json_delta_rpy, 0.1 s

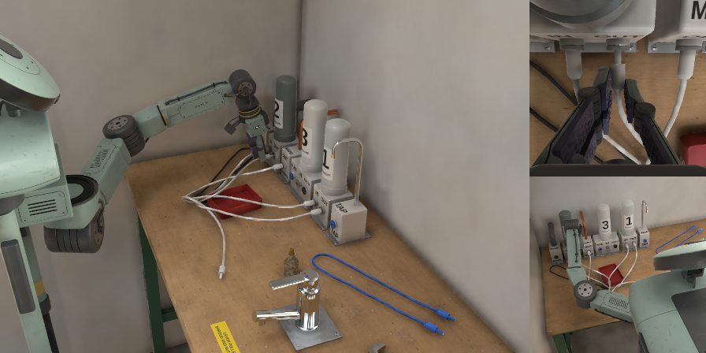R 807 307 62, 23 0 -97, -1 -100 0, 13. Base. Camera 202 -1207 949, 33 80 -51, 93 -38 1

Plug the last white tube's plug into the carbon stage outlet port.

{"arm": {"position": {"x": 3.6, "y": -0.8, "z": 0.1}, "grip": 0.00}}
